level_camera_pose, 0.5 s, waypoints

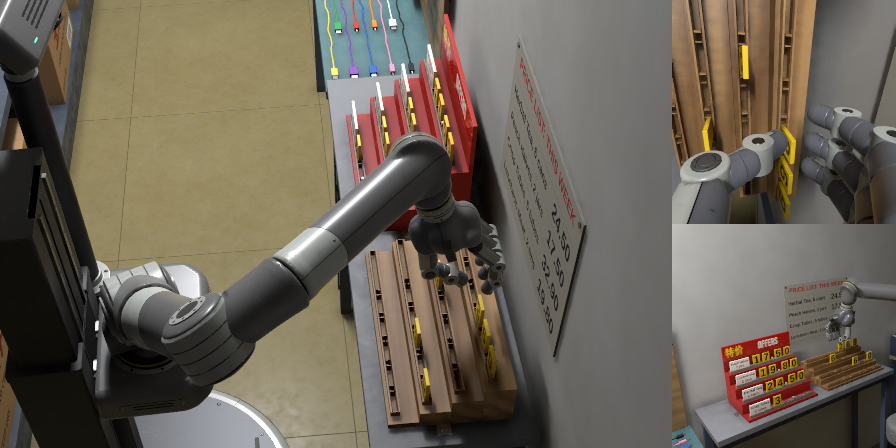R 186 1276 1061, 31 95 3, 95 -31 8, 16, tips 0 -9 174, 30 31 178, 0 30 178, -30 30 178. Camera 1448, -2 73 68, 100 2 0
R546819515531595503595469508016t500500500i500500500m500500500r500500500

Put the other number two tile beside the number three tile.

R550827507531595503595469509016m500499500
